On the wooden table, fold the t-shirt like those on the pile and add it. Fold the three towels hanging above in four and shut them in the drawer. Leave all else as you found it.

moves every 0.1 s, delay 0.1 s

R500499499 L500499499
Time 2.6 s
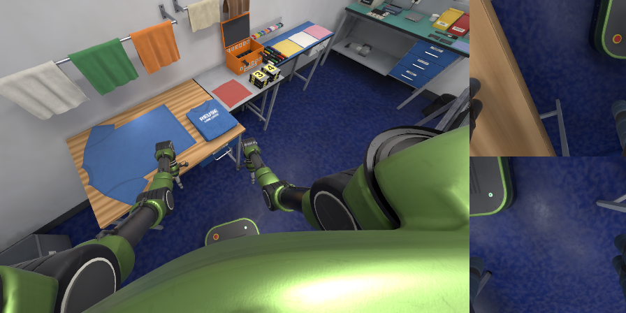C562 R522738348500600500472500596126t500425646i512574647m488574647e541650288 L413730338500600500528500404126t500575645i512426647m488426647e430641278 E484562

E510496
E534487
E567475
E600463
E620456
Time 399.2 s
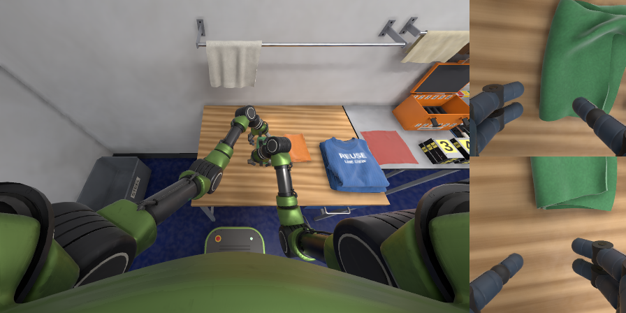C560 R533685348515597518599484500048t500466646i512532646m488532647e555654257 L533685383509600501600491501049t500534645i512468646m488468646e475628306 E500560

hold
hold
hold
hold
hold
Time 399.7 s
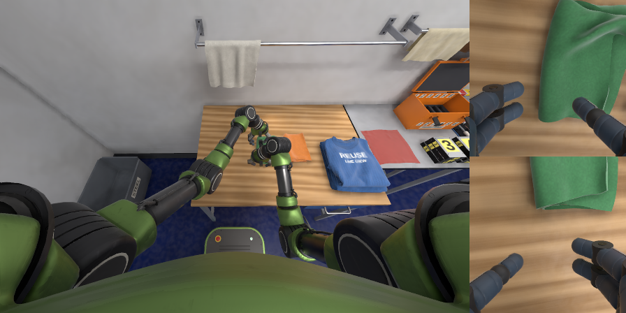C560 R532685347515597517599485500048t500466646i512532646m488532647e551654255 L532685382508600500600492501049t500534645i512468646m488468646e471628304 E500560

hold
hold
hold
R500498500502498501500 L491497499503502501500
R500495500505495502500t500499500i500501500m500501500 L481493500506504502500t500501500i500499500m500499500
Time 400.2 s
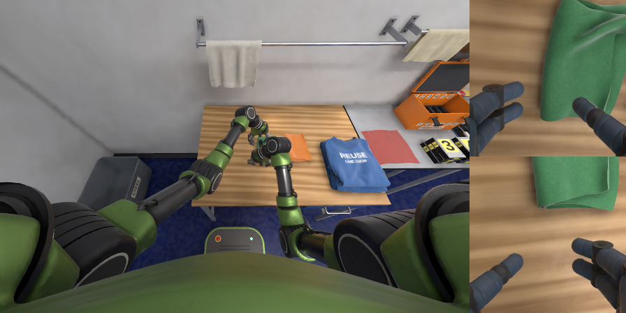C560 R532685347515597517599485501048t500466646i512532646m488532647e552654256 L532685382508600500600492500049t500534645i512468646m488468646e472628304 E500560

R499491502508490504500 L465489501511507504500
R499488506512486505500t500498500i500502500m500502500 L455485502514510505500t500501500i500498500m500498500
R500486511514484507500 L447483504517512506500
R501485515515483507500t500498500i500502500m500502500 L445482506518514507500t500502500i500497500m500498500
R500483519515482508500m500502500 L445481508519514508500i500498500
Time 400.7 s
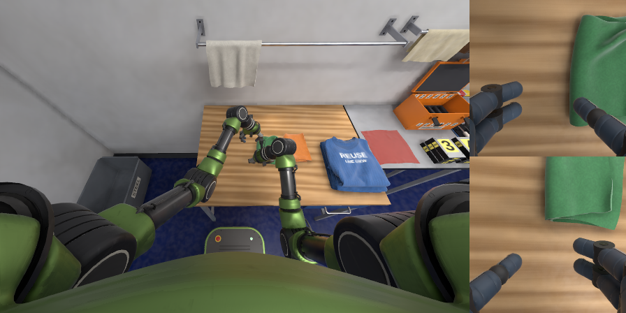C560 R532682350505595531599490514052t500465645i512534646m488534647e553654253 L518681384504599516599498488051t500535645i512467646m488466646e466635299 E500560

R500482523516481507500t500498500i500502500m500502500 L448480509519514508500t500502500i500498500m500498500
R500482524516481506500 L452480509520514508500
R500483524516482504500 L458481509519515508500
R500486520516483499500 L467485507518516509500
R499488516516484494500i500501500m500501500 L476488505517516510500i500499500m500499500
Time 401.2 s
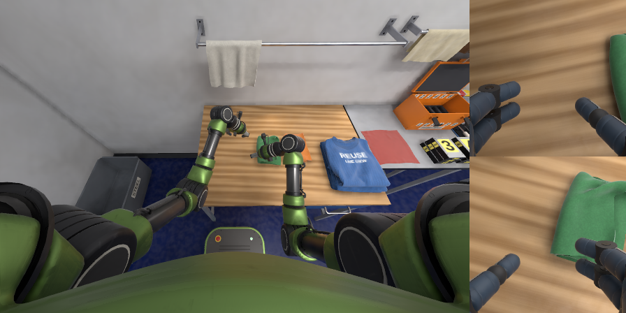C560 R532675359488586549593493536055t500463645i512535646m488535646e554654256 L499673388500591540595513471055t500537645i512465646m488465646e458641291 E500560

R498490513516485490500 L482490504517516511500
R497491513517486489500 L485491503517516511500
R497491514517486488500 L486491503517516511500
R497491515517486488500 L486492503516516511500
R496490516517486488500 L485492504516516511500
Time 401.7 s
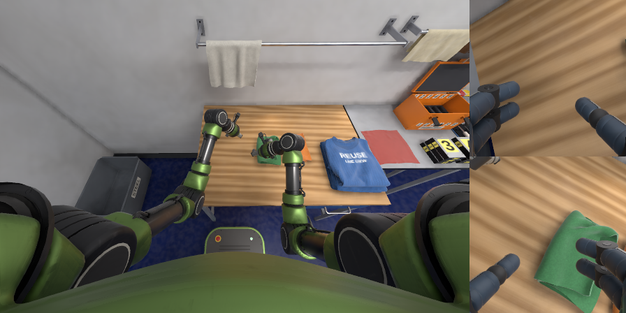C560 R531671366486575564582473550056t500463645i512536646m488536646e554654257 L492669391499580560583534457056t500537645i512464646m488464646e455645286 E500560

R496490517517486488500t500499500m500501500 L485492505516517511500t500501500i500499500
R496490518517486488500 L485492505516517511500
R496490519517486487500 L486491506517517511500
R496490519517486487500 L487491505517516511500
R496490519517486487500i500501500 L487490506517516511500m500499500
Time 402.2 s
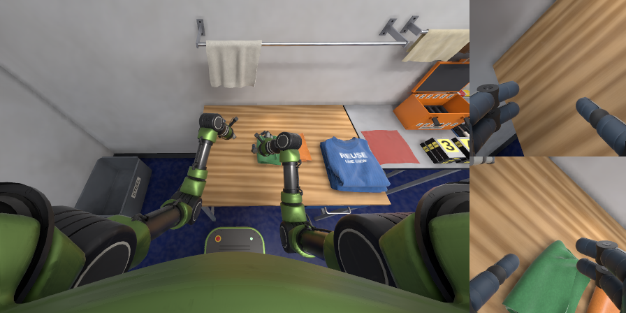C560 R530667373484562577566449555057t500462645i512536646m488537646e553654258 L487666393503565576566555449057t500537645i512463646m488464646e453647281 E500560

R496490520517486488500 L486491506516516511500
R496490520517486488500 L486492506516516511500
R496490521517486488500 L487492506516516511500
R496490521517486488500 L488493506517517511500
R496491521517486488500 L488492507517517511500
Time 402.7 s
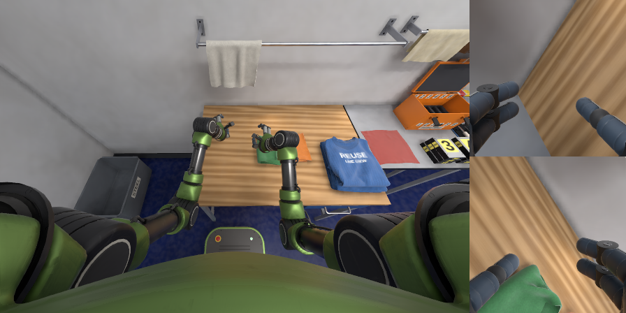C560 R528663382477546586545427551057t500462645i512537646m488537646e553653261 L482663396513549586545574451057t500537645i512463646m488463646e450649277 E500560

R496491520517486488500t500499500i500501500m500501500 L489492507517517511500t500501500i500499500m500499500
R496492520517486488500 L489493507517516511500
R496492520517486488500 L490494507516516511500
R497493519517486488500 L490494507516516511500
R497494518517486488500 L491494507516516511500
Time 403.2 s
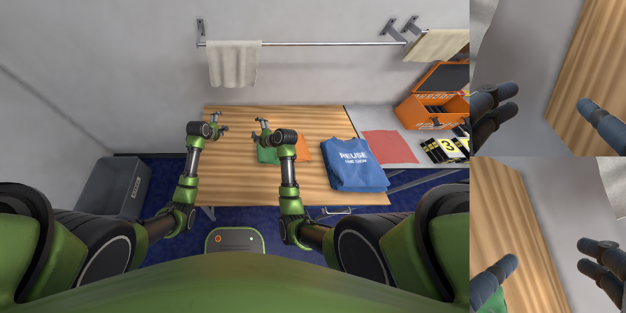C560 R526660390467531589524411539059t500461645i512537646m488537646e553653264 L479660400527532591523589462058t500538645i512463646m488463646e448650274 E500560

R497495517517486487500 L492495507517516511500
R497495517517487488500m500501500 L492496507517516511500t500501500
R496495520519489489500 L493497510518514509500
R495495525520492492500 L492497513520511508500
R494496530522495495500 L493496517522506505500
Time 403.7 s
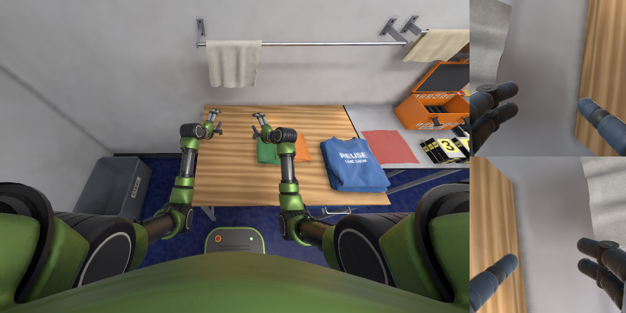C560 R524658398455516588504402520059t500461645i512537646m488538646e553652268 L476658403543516589504598480059t500539645i512463646m488463646e446651273 E500560

R493495535524498497500 L492496520524503503500
R493496537525499499500 L493496523525501501500
R492496536526500500500 L493496524526500500500
R493497534526500500500 L494497525526500500500
R494498531525501500500 L495498524525499500500
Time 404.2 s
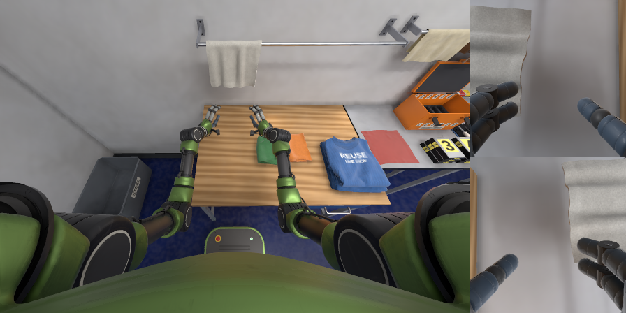C560 R521656411451489587501401488059t500461645i512537646m488538646e553651274 L474656412547489588500599512059t500539645i512463646m488463646e445650274 E500560

R495499525522501500500 L496499521522499500500
R497500519517501500500 L496500516517499500500
R499500511511501500500 L497499510511499500500
L498500505506499500500
L499499501
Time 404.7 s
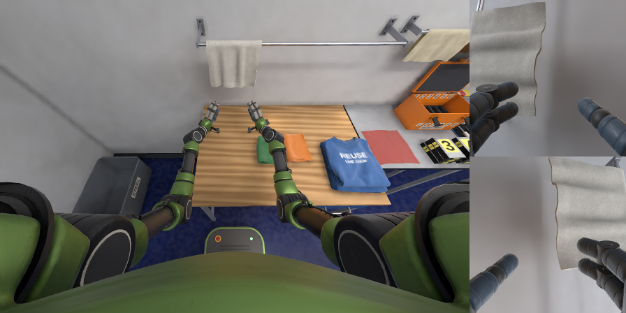C560 R520655420452468582500407464059t500461645i512537646m488538646e552648281 L472655419546468583500593536059t500539645i512463646m488463646e444648279 E500560

hold
hold
hold
R500497502501500500500 L500497502501500500500
R501494506502500500500m500499500 L500494505
R501490511503500500500 L499490510503500500500
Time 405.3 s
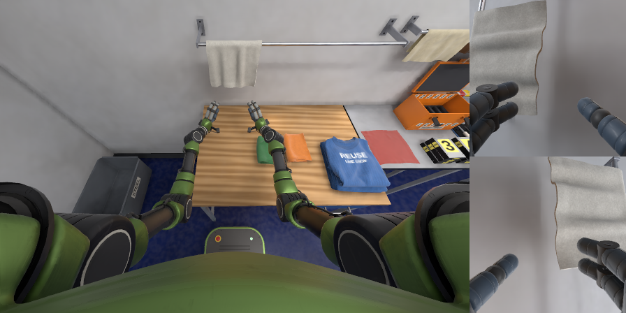C560 R520655420452467581500407463059t500461645i512537646m488538646e552647282 L472655419546467582500593537059t500539645i512463646m488463646e444648281 E500560

R501487516504500501500t500501500i500499500 L499488514503500500500t500499500i500501500
R501485518504500500500 L498487516504500500500
R501485519505500500500 L498485518505500500500
R501484520505500500500m500499500 L498486518505500500500t500495500i500503500m500504500
R502485520505500500500 L498484518506500501500t500499500i500501500m500500501
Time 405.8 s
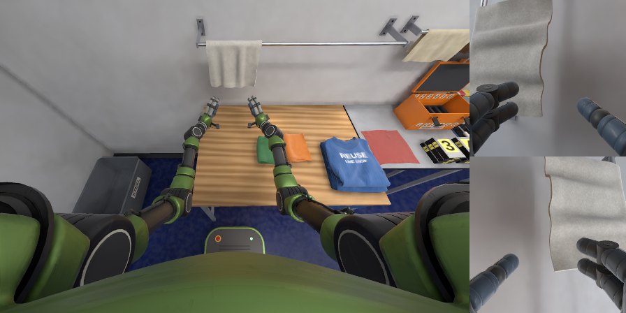C560 R520651426452463580501409458058t500462645i512537646m488537646e552645288 L472651425546463581500591541058t500538645i512463646m488463646e444645286 E500560

R502485520505500500500t500501500 L498485518506500500500t500496500i500504500m500504500
R502484520506500500500 L498485518506500500500t500501500i500500501m500500501
R501484520507501500500t500506499i500496500m500496500 L498485518506500500500
R501485520507501500500t500502500i500498500m500498500 L498485519507500500500t500500501i500499500m500501500
R500485520508500500500t500508499i500494500m500494500 L499486519507500500500i500501500m500501500
